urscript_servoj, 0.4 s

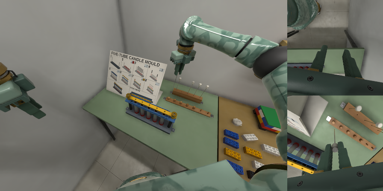R joints 100 44 -87 78 131 -119 68, 559 -307 1060, -1 -2 -100, 11 -99 2, 14. L joints 97 63 -70 123 154 -137 -120, 380 282 1118, 0 1 -100, 80 59 0, 35. Torso joints 344. Base. Camera 141 -16 1379, 66 -14 -74, -21 -98 0
servoj([1.7385, 0.7707, -1.5105, 1.3591, 2.2808, -2.0831, 1.1903]) # right
rq_move(224) # right
servoj([1.6979, 1.1082, -1.2170, 2.1550, 2.6841, -2.3934, -2.0931]) # left
rq_move(174) # left
set_torso([0.344])
set_base([0.000, 0.000, 0.0000])

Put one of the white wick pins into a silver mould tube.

servoj([1.8514, 0.6601, -1.5758, 1.5239, 2.3979, -2.0866, 1.4727]) # right
rq_move(231) # right
set_base([0.000, 0.000, -0.0004])
